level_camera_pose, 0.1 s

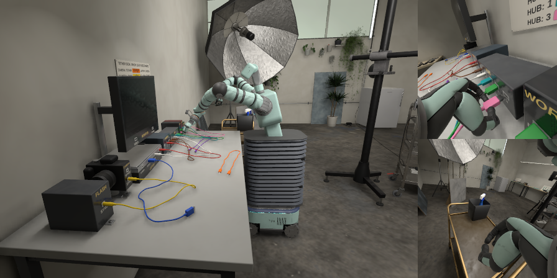R 75 281 2130, -25 87 44, 87 0 49, 0, tips 14 32 91, 16 47 91, 5 37 62. L -186 381 1491, -50 86 4, 14 4 99, 6, tips 16 -26 90, 15 -51 91, 6 -38 52. Base. Camera 423, -1 27 96, 100 2 0
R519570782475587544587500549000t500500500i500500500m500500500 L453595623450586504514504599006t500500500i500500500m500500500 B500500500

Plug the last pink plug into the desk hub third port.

L452595623453588503517505598000t500490495i502511494m500500499
